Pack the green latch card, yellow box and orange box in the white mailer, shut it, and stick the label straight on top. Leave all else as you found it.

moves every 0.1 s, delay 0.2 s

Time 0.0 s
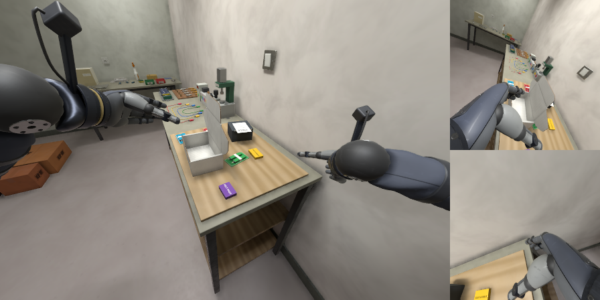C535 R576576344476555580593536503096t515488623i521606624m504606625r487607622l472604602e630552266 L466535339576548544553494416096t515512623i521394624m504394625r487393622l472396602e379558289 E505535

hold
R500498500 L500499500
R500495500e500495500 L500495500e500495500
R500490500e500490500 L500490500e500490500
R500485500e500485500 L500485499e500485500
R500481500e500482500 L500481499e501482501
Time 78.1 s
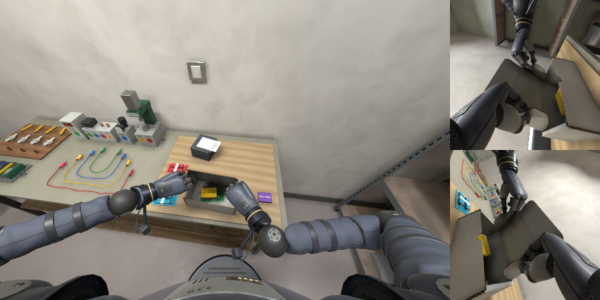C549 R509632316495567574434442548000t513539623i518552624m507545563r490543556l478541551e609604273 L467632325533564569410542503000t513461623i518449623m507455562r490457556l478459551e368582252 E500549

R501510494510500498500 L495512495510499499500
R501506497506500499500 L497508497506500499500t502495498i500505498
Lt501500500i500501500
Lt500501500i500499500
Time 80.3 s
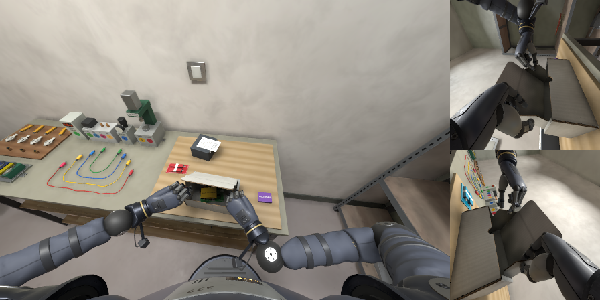C549 R509637313497554584432437538000t512540623i517552624m507545563r490543556l478541551e607609267 L462634318535549580412546511015t515474624i515433625m506456574r490460566l478461560e369587237 E500549

L491494493491503485500i499499500r500500501
L491493493491502485500m500500501r500500501
L491492495491502485500
L490492498491502485500
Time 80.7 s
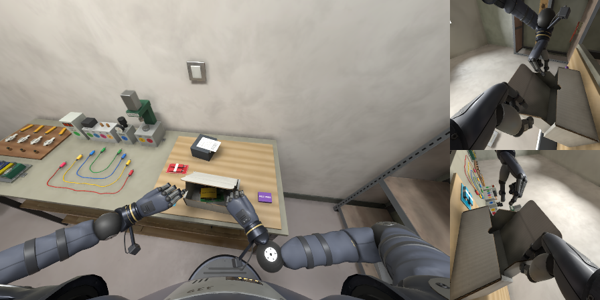C549 R509637313497554584432437538000t512540623i517552624m507545563r490543556l478541551e607609267 L459631313547550573422562508010t515471624i515436625m506457574r490460566l479461560e366580237 E500549

L490491501491502485500
L490491503491502485500
L491489506492502485500
L493489507492502485500
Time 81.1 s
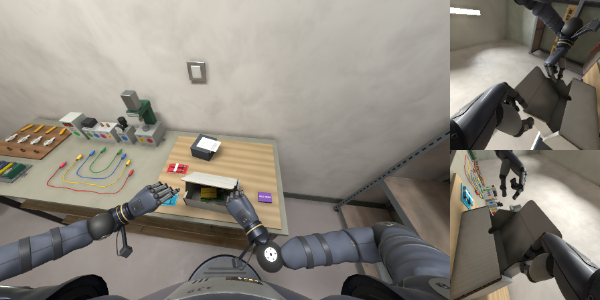C549 R509637313497554584432437538000t512540623i517552624m507545563r490543556l478541551e607609267 L455628312560548564438578500011t515472624i515435625m506456575r490460566l479461560e365576239 E500549

L494489508491501485500
L496489508491502485500
L499489508491502485500
L502490507492502485500
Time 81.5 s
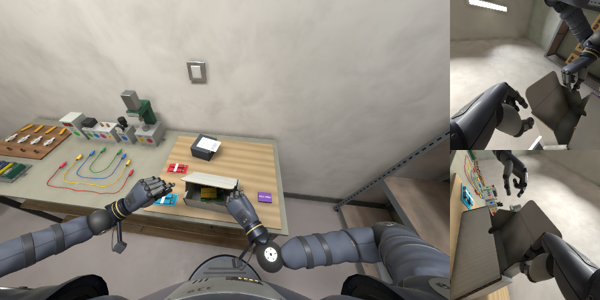C549 R509637313497554584432437538000t512540623i517552624m507545563r490543556l478541551e607609267 L452623314572541557456589491011t515472624i515435625m506456575r490460566l479461560e365578240 E500549

Rt506509497 L504490505492502485500
L506490504492503485500
L508492504492503486500
L508494503493502488500
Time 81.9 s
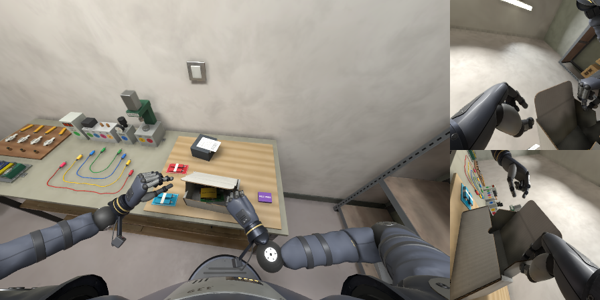C549 R509637313497554584432437538000t512540623i517552624m507545563r490543556l478541551e607609267 L453618317581531549477595480011t515472624i515435625m506456575r490460566l479461560e367582241 E500549

L506496502495502492500
L504497501498501496500
L501499501499500498500
L500500500
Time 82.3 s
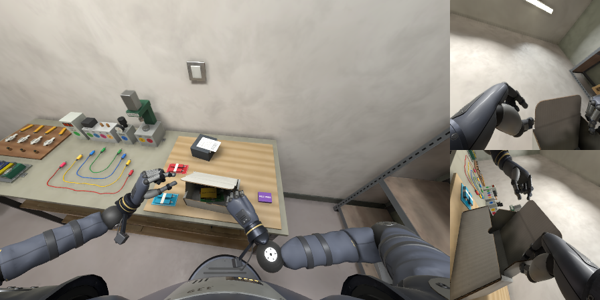C549 R509637313497554584432437538000t512540623i517552624m507545563r490543556l478541551e607609267 L456614318588521543492595470011t515472624i515435625m506456575r490460566l479461560e369587242 E500549

L500500500500500500500
L500500500
Rt506512496i502488495 L502500500
L506500499
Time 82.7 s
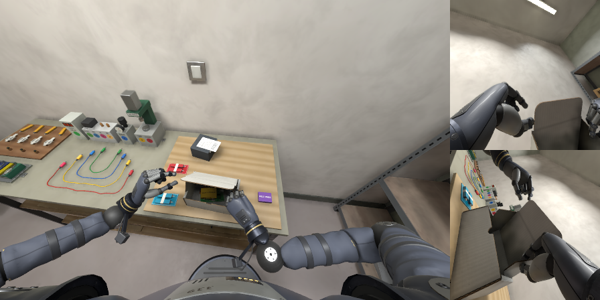C549 R509637313497554584432437538000t512540623i517552624m507545563r490543556l478541551e607609267 L457614318588520543494595470011t515472624i515435625m506456575r490460566l479461560e369588242 E500549

L511499498
Ri502487495 L516499497500499500500
L518499497t500495500i501505500
L515499497
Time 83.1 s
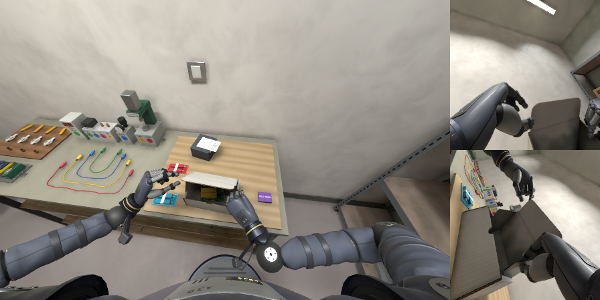C549 R509637313497554584432437538000t512540623i517552624m507545563r490543556l478541551e607609267 L460614317588520543494595470011t515472624i515435625m506456575r490460566l479461560e370589242 E500549

L510499498499500500500t499495500i500505500
Lt499496500i500505500
Lt500496500i500505500
Lt500496500i500505500
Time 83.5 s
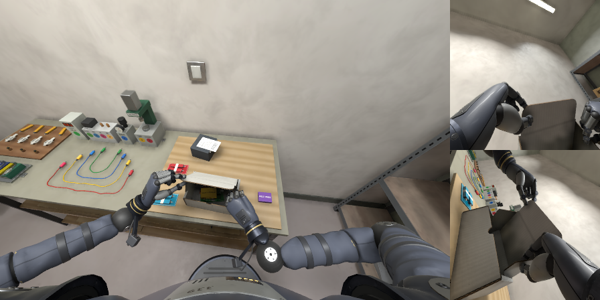C549 R509637313497554584432437538000t512540623i517552625m507545563r490543556l478541551e607609267 L466613316588520544494595469004t515467624i516440625m506456575r490460566l479461560e372592241 E500549

Lt500496500i500505500
Lt500496500i501506500
Rt504507498i501493497 Lt500498499i500504499
Rt500501500i500499500 Lt501492497i502510496m500500498r500500498l500499498
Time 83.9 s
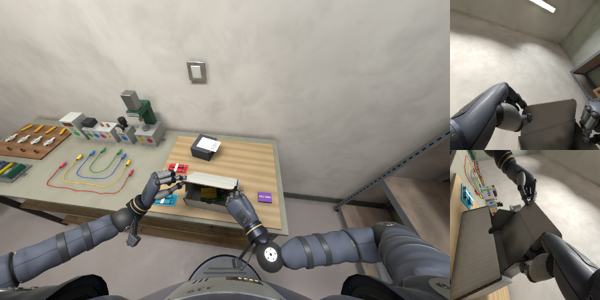C549 R509637313497554584432437538000t512540623i517552625m507545563r490543556l478541551e607609267 L466613316588520544494595469000t515463625i516444626m506456575r490460566l479461560e372592241 E500549

Rt500499500i500501500 Lt501485494i503515493m500500497r500500497l500500497
Rt501497500i500502500 Lt501482493i503516493m500500497r500500497
Rt501496500i499504500 Lm500500497r500500497l501500497
Rt502493500i499509500m500500502r500499502l500500501 Lt501484494m500500497r500500497
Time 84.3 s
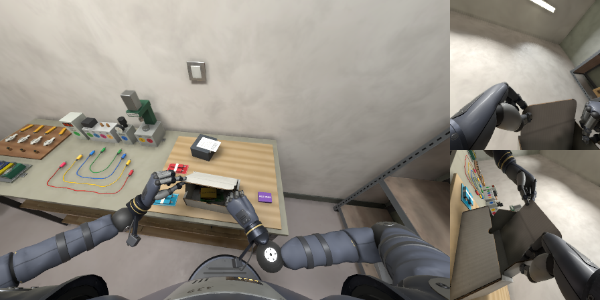C549 R509637313497554584432437538000t511538623i517553625m507545563r490543556l478541551e607609267 L465613316588520544494595469000t516461624i517447625m506456572r490460564l479461558e372592241 E500549

Rt503488500i499512500m500499505 Li503516493m500500497r500500497l501499498
Rt504488501m500499503r500498506l501498505 Lm500500497r500500497l500500498
Rt504490501i499506501m500499506r500500504l500499503
Rt502497501m499500504r500499503l501498504 Lt500485494m500500497r500499497l500500498
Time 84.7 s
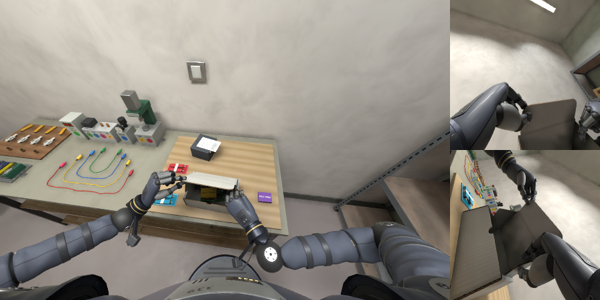C549 R509637313497554584432437538011t513527623i516563625m507544566r490542558l478541552e607609267 L465613316588520544494595469000t516461624i518447625m506456569r490460561l479460555e372592241 E500549

Rt500503500m499501504r500500502l501499503
Rm500500502 Lm500500497l500499498
Rt499504500m500500503r500500502l500500502
Rr500500502 Lm500499498r499499499l500499499
R500499497t500502500m500500502l500500501
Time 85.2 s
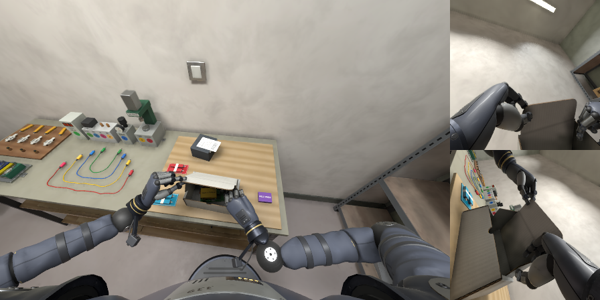C549 R509637313497554584432437538016t515524624i515568626m506543572r490541563l479539558e607609267 L465613316588520544494595469000t517461624i518447625m506456564r490459557l479460552e372592241 E500549

R501495492r500499501
R506492486501499500500t501502500r500499501e507497497 L500503498501500500500r500499499l500499499
R513490481e514492493 L499507494503500500500
R524491481502499499500t501500500e523485486 L499513490505500500500
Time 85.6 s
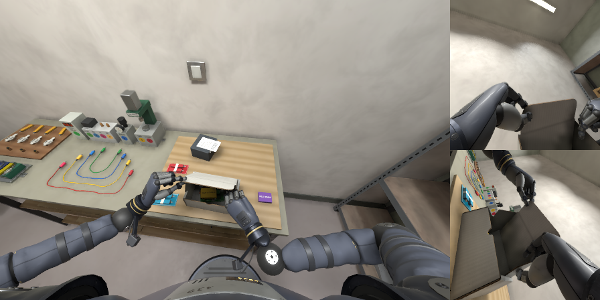C549 R510636310497554584432437538014t515526624i515568626m506543574r490541565l479539559e608609267 L465613316588520544494595469000t517460624i518446625m506455563r490458557l478459551e372592241 E500549

R538496485503499499500t500499500e533473481 L498519485507500499500
R545502499501500497500e535466484 L497524482508500498500
R540507520497501495500e528466493 L497526483509500498500
R528511538493501493500e517471505 L497527486509500499500
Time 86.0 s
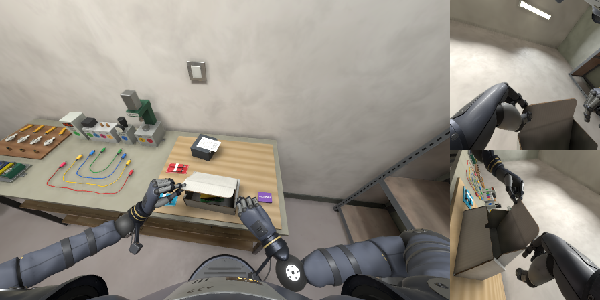C549 R522633304497551586430437535014t515526625i515568626m506543574r490540566l479539559e617602261 L464619311588515545495597477000t517460623i519447625m506455563r490458556l478458551e373595240 E500549

R515512548489501492500e506479516 L498528487508500499500
R505511550486501492500e498485524 L498526489507500499500
R500509547484500492500e494486528 L499521492505500499500
R499507542484500491500e492485530 L499514495503501500500
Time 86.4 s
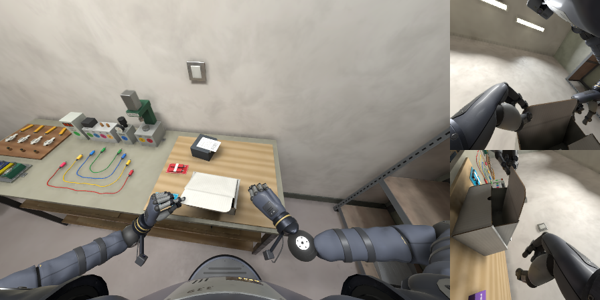C549 R533638320504561579425449543014t515526625i515568626m506543574r490540566l479539559e625590263 L463630305588507547498599489000t516460623i519447625m506455563r490458556l478458551e378602238 E500549

R499505535484499492500e491483530
R499503530483499492500 L500499501501500500500
R498502526482499493500 L501493505
R497502522482499494500t500493500i500506500 L502487509t502485494r500499500
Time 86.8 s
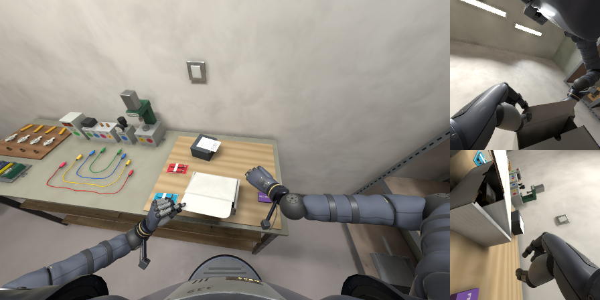C549 R533641336511577563420470551014t515526625i515568626m506543574r490540566l479539559e622584275 L463635303588505547498600493000t516460623i519447625m506455563r490458556l478458551e381606238 E500549

R496502519483498494500t500485500i500515500 L503480514
R493501517482497495500 L504477517
R490501515482497496500 L504477519
R486501513482497497500 L504477519
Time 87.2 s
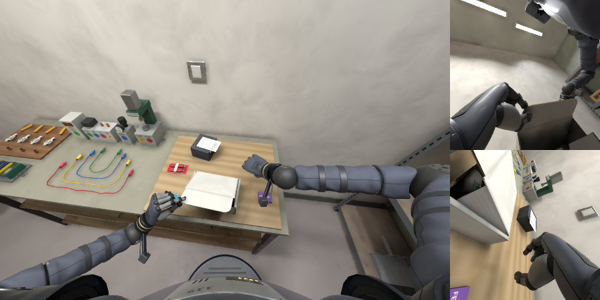C549 R532642345518589542416491554029t515516625i515578626m506543574r490540566l479539559e617574287 L464628307588504547499600493000t517460624i519447625m506455563r490457556l478458550e380604239 E500549

R482502510482496498500e472471529 L504478519
R477501509482496500500e467475528 L504480518
R473501508482496502500 L503485514
R468502507482495503500 L502490509
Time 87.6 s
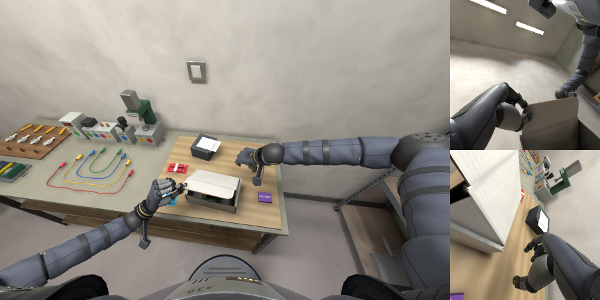C549 R526643349519596519413508549037t515511625i515582626m506543574r490540566l479539559e607562300 L465619315588505547498600493000t518460624i518446625m506455563r490457556l478458550e378602242 E500549

R463503506483494504500
R458503505484494506500
R456504503484494507500
R455503502485493509500
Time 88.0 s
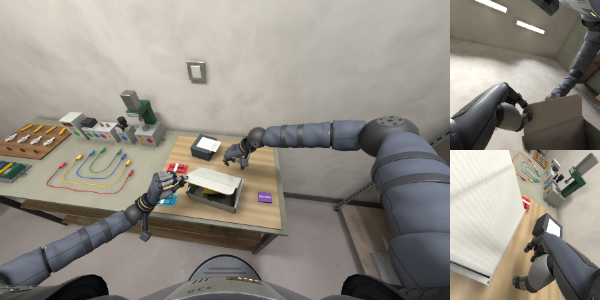C549 R511644352514599496409515540037t515511625i515582626m506543574r490540566l479539559e592559310 L466616318588505547498600493000t519460624i518446625m506455563r490457556l478458550e378602244 E500549

R455503501486493510500
R458503500487494511500 L500499500t498485495i501517493
R464502499489495511500
R474501498492496510500
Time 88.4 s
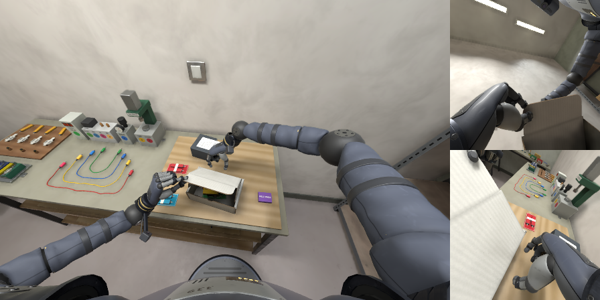C549 R491646352502597475404509528037t515511625i515582626m506543574r490540566l479539559e575571313 L466616318588505547498600493000t519460624i518446625m506455563r490457556l478458550e378602244 E500549

R484500498495498507500e484510499
R493500498497499505500e492504500
R498500499
hold
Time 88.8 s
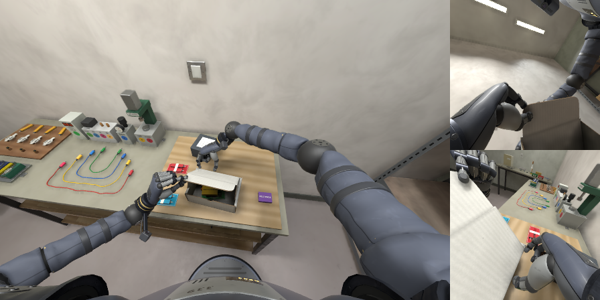C549 R481645351492593464403500522037t515511625i515582626m506543574r490540566l479539559e563579313 L466615318588505547498600493000t518461624i517446626m506455563r490457556l478458550e378601244 E500549

hold
hold
R503503501500501500500i500500499 Lt499483493i503520491
R505507502500503500500 Lt499482492i503521490
R505508500500504500500 L501500500503500499500i504522490
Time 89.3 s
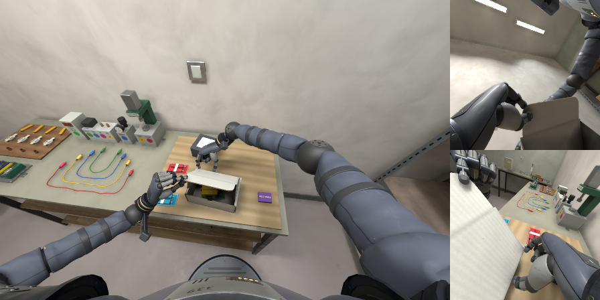C549 R480646351490593464402498522037t515511625i515582626m506543574r490540566l479539559e563580313 L466615318588505547498600493000t518460624i517446626m506455563r490457556l478458550e378602244 E500549

R503505497500503500500 L501500501506501498500
R502503497i500500501 L501501503510502497500
L501501505514502497500
L501503505516502497500
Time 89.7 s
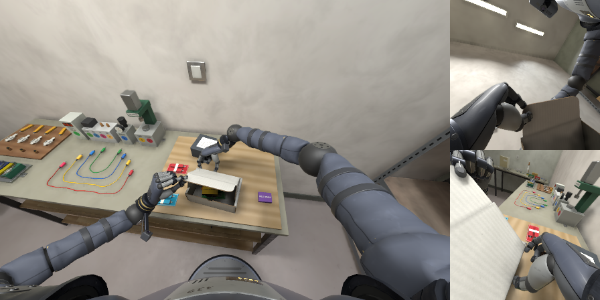C549 R482648351489593464404498526037t515511624i515583625m506543574r490540566l479539559e565581312 L466616318588502547499600497000t518461624i516446625m506455563r490457556l478458550e379603245 E500549

Ri501499500 L501505504515502496500
L501509502510502497500t496482493i504522490
L500512500504501499500
L500515498499500500500
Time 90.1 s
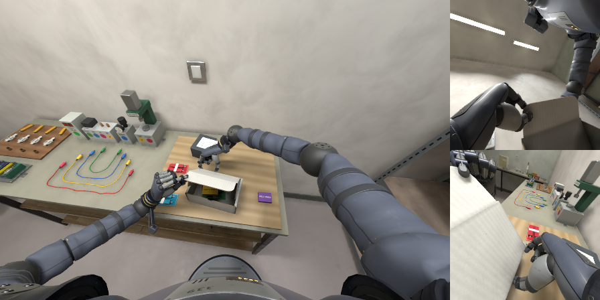C549 R482649351489593465404498527037t514511624i514582626m506543574r490540566l479539559e566582312 L466616320590489543504599517000t519460623i516446625m507455563r490457556l478458550e385609250 E500549

Rt501501500i502499500 L500516498496500501500
L500515500494500502500
R499500498 L501514502493500502500t497486494
L501513503492499503500
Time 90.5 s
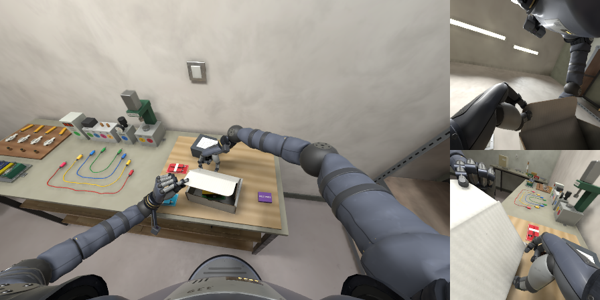C549 R482649352489593465404499527037t514511624i514582625m506543574r490540566l479539559e566582312 L466621319590487541505598518000t517458623i517445626m507455563r490457556l478458550e388611251 E500549

Rt502501500 L501512503492499503500
Ri503499501 L501511503493500502500
R499500496 L501510504492500502500
L500511503490499503500t500483493
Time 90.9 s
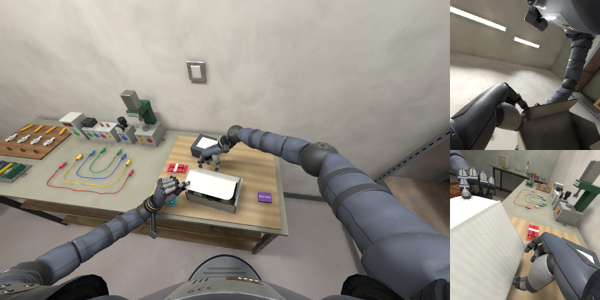C549 R482649351489593465404499527037t514511624i514583625m506543574r490540566l479539559e566582312 L466626319590494542503600508000t516459623i517447625m507455563r490457556l478458550e387611249 E500549

R499500497t501500500i502498500 L499513500489499504500t501486495i502515493
Rt500501500i501499500 L499514500488499504500t501495498i500505498
R498500496t500506500i501495500m500500499r500500499 L499512502487500504500t502500500i500499500
Rt500511499i501489499m500500497r500500497l501501498 L500511504485500505500t502501500i499499500
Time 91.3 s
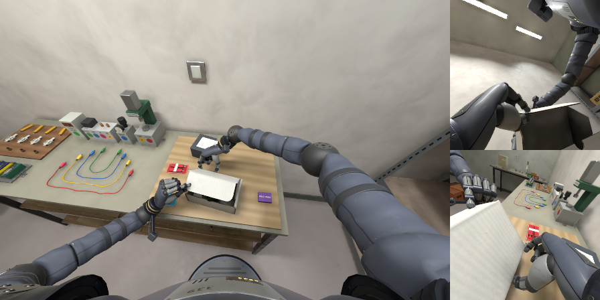C549 R482649351488593465404498527036t515512624i515583626m506543574r490540566l479539559e566582312 L466630319591502542500600496000t513461624i518448625m506455563r490457556l478458550e386610248 E500549

L501509505484499505500t503502499i499499499
Rt501503499i501492499m500500497r500500497l501500497 L501507504484499505500t503501500i499499499
Rt501498500i501498500m500500497r500500497l500500498 L501507504484499505500t505509499i498491498m500501505r500502503l500501504
Rt501496501i501500500m500500497l500500498 L500507504485499504500t506515499i497485498m500502507r500503504l500501503
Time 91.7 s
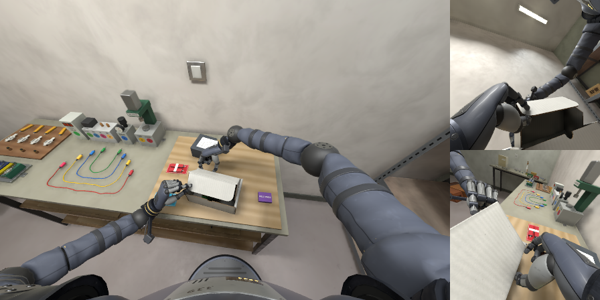C549 R482649351489593465404498527026t514520624i514578625m506543571r490540564l479539558e566582312 L466634320590515541495597477003t511466624i518441627m506455563r490457556l478458550e383607246 E500549

Rt501495501i502501500r499501498 L500505504487499503500t505515499i497485498m500501507r500502507l501502505
Ri502502500r499501499l500501499 L500504503489500503500t501506501i497488499m500500506l501501502
Rt500497500m500500501r500501501l500500501 L500504503491500503500t499500501r500501503l501502503
Rt500497500i501502501m500500502r500500502 L500503503493499502500r500500502l501501503
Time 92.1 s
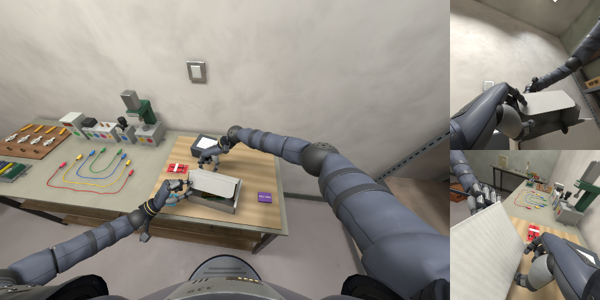C549 R482649351489593465404498527028t515517624i514578625m506543568r490540561l479539555e566582312 L467637321589527537490591459024t516480624i516426624m506457570r490460560l478460554e380603246 E500549

Rm500500503r500500502l500500502 L500502503494499502500t499498500i498499500m500500501r500500502
Rt500497500i501503500m500500505r500500502l500500502 Li498501501r500500502
Ri501504500r500500502 L499501500497500501500i499502501l500500501
Ri502505500r500500502l500500502 L498498496496500501500i499503501r500500501
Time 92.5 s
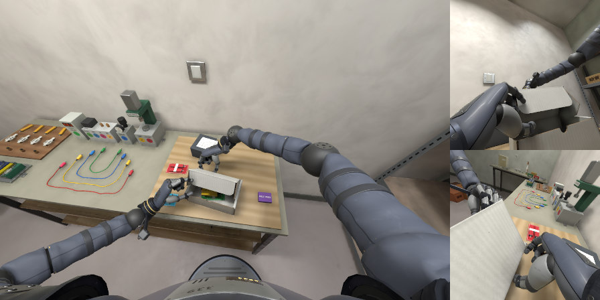C549 R482649351489593465404498527032t515514624i514579625m506543570r490541562l479540556e566582312 L467638322588533534487586450026t515480625i515421624m506457573r490460565l479461558e378602246 E500549

Rr500500502 L495493492494500501500i499503501
R499500499r500500502 L485487491490500502500i500504501l500499501
Ri502504500l501500501 L477482493487500503500i500503500
R499499500 L475481500485500503500i500502500
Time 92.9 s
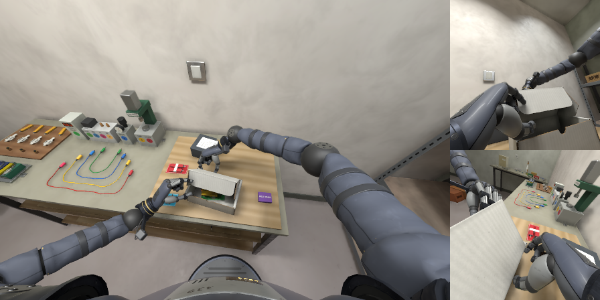C549 R482649350489593465404499527036t514512624i515582625m506543574r490541565l478540559e566582312 L466636320588535532486583446024t515480624i514424625m507457574r490460566l479462559e376598244 E500549

Ri501501500 L479482508484501503500i500502500
R500500502i500500501l500499500 L488483512482502502500i500501500
R501500502i500499501 L496483513482502501500i501500500
Ri499498500 L502483513482502501500
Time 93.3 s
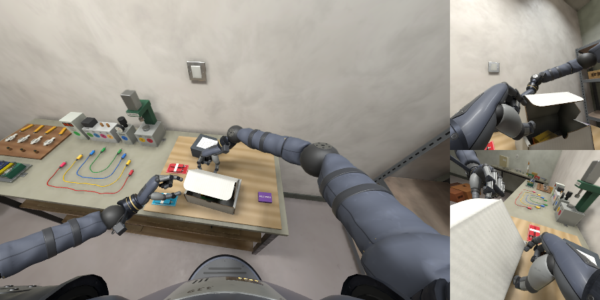C549 R482649350489593464404499526037t515512624i516585625m506543574r490541566l479540559e566582312 L457629320586545523482569430023t515480624i514427626m507457574r490460566l479461560e368583244 E500549

L504484513482502501500
L505485513481502502500
Ri500499500 L506486512481502502500
L507487511482501502500
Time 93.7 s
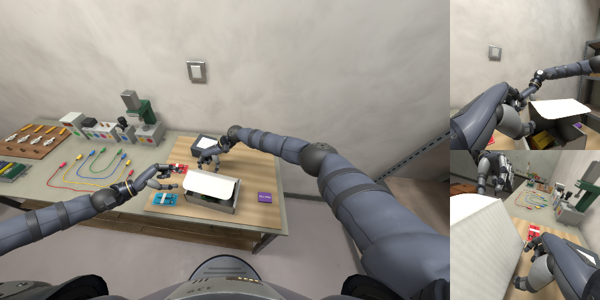C549 R482649351489593464404499526037t515511624i515583626m506543574r490541566l479539559e565582312 L456622324586551507478548415023t515480624i515427626m507457574r490460566l479461560e365574248 E500549

L509488510482500502500
L510490509483500502500
L511492507484500502500
L512494506484500503500
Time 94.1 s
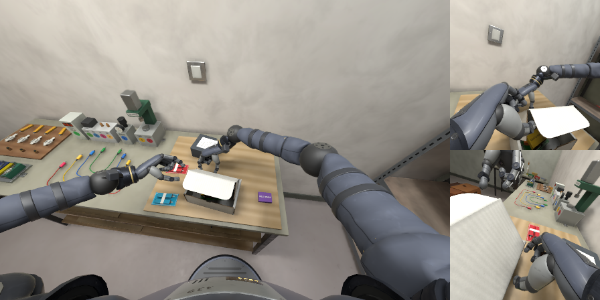C549 R482649351489593464404499526036t515511624i515582626m506543574r490541566l479539559e566582312 L459617328584554491475523406023t515480624i515427626m507457574r490460566l479461560e365567256 E500549

L513495505483500504500
L514496504483500504500
L514496504483500504500
L511497504486500504500
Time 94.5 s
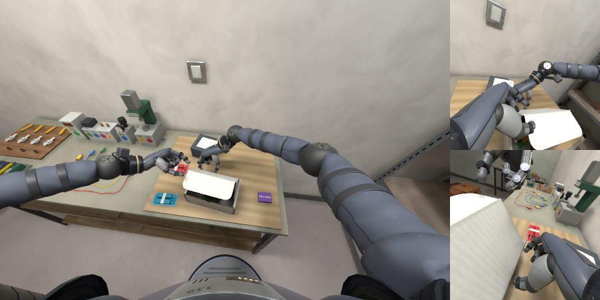C549 R482649351489593464404499526036t515512624i515582626m506543574r490541566l479539559e566582312 L465615330581554478474499403023t515480624i515427626m507457574r490460566l479461560e367557267 E500549

L507498503490500504500
L504499501495500502500
hold
hold
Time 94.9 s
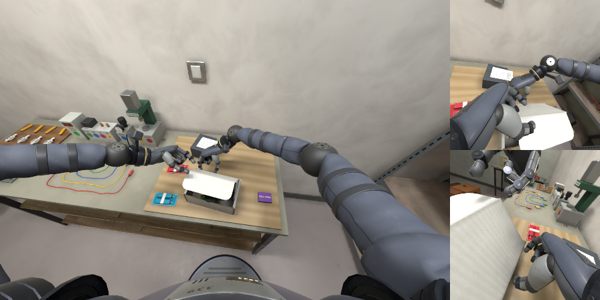C549 R482649351489593464404499526036t515512624i515582626m506543574r490541566l479539559e565582312 L469614331578553467475478406023t515480624i515427626m507457574r490460566l479461560e373544279 E500549

R499500498500502500500 L498506497500501500500
R500500497500503500500 L498512494501502500500e499505500
R501500497 L497516492502502499500
L497518492504502499500
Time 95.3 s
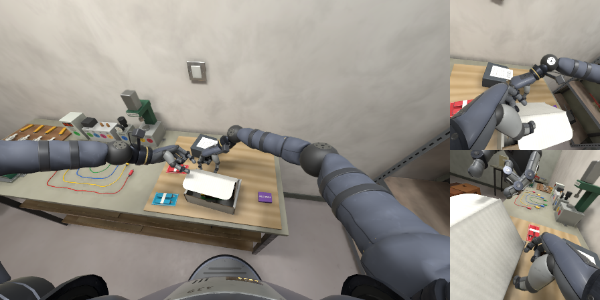C549 R482649351488593464404499527036t515512624i515582626m506543574r490541566l479539559e566582312 L469614331578553466475477406023t515480624i515427626m507457574r490460566l479461560e374543280 E500549

L497518492508501498500
L498515494512500497500
L499511495514500496500
L499508496515500495500
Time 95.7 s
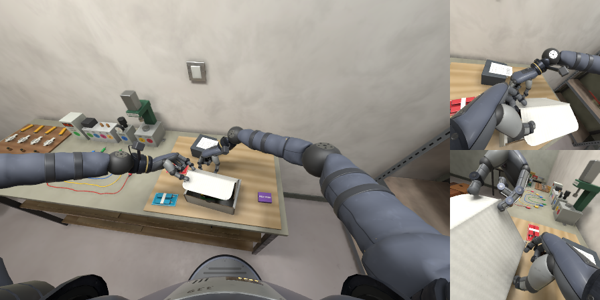C549 R482649350488593465404499529036t514512624i515582626m506543574r490541566l479539559e567582312 L468622328578554467472483405023t515480624i515427626m507457574r490460566l479461560e372551277 E500549

Rt501500500 L499507496516500495500
L498506496516499496500
L499506496517499495500e499530477
L499507496518500495500t498499500e501529479
